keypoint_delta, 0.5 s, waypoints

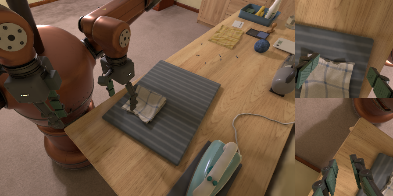R -246 411 272, 0 100 0, -9 0 100, 29. L -84 491 414, 0 100 0, -79 0 61, 100. Camera 1392, 2 76 65, 100 -3 0

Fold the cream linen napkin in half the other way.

done
